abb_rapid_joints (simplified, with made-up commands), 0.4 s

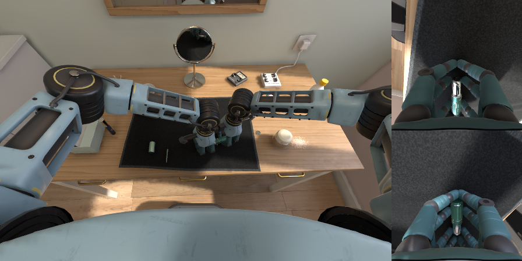R joints 78 38 -108 102 -103 66 46, 422 -126 23, -2 5 -100, -93 -37 0, 0, tips 19 -2 131, 19 7 132, -19 16 130, -19 -16 130. L joints 81 6 -113 90 -99 69 109, 383 -28 25, -1 3 -100, 93 37 0, 0, tips 19 7 130, 19 -6 130, -19 -17 131, -19 17 131. Torso joints 684. Base. Head 0 60. Camera 121 -1 617, 49 0 -87, 0 -100 0
T_ROB_R: MoveAbsJ [78.2,38.2,-107.9,101.9,-103.2,65.6,45.6], v10, fine, tool0;
T_ROB_R: g_MoveTo 0.0;
T_ROB_R: Set_thumb [18.7,-1.7,131.2];
T_ROB_R: Set_index [18.6,7.3,132.3];
T_ROB_R: Set_middle [-18.6,16.2,130.0];
T_ROB_R: Set_ring [-18.6,-16.3,130.0];
T_ROB_L: MoveAbsJ [81.4,6.4,-112.7,89.7,-98.7,68.5,108.6], v10, fine, tool0;
T_ROB_L: g_MoveTo 0.0;
T_ROB_L: Set_thumb [18.6,7.0,130.2];
T_ROB_L: Set_index [18.6,-6.3,130.3];
T_ROB_L: Set_middle [-18.6,-16.9,130.9];
T_ROB_L: Set_ring [-18.6,16.8,130.6];
Set_torso [684.5];
Set_base [0.0,0.0,0.0];
Set_head [0.0,60.2];

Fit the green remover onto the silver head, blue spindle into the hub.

T_ROB_R: MoveAbsJ [79.1,38.9,-107.3,103.1,-102.5,66.7,45.7], v30, fine, tool0;
T_ROB_R: Set_thumb [18.7,27.0,110.3];
T_ROB_R: Set_index [18.6,-34.5,97.4];
T_ROB_R: Set_middle [-18.6,-21.9,105.1];
T_ROB_R: Set_ring [-18.6,21.8,105.1];
T_ROB_L: MoveAbsJ [82.4,6.8,-111.9,90.9,-98.0,69.5,108.8], v30, fine, tool0;
T_ROB_L: Set_thumb [18.6,5.4,129.6];
T_ROB_L: Set_index [18.6,-3.2,129.4];
T_ROB_L: Set_middle [-18.6,-12.7,129.7];
T_ROB_L: Set_ring [-18.6,12.7,129.4];
Set_base [-0.1,0.1,0.0];
Set_head [-0.1,60.2];
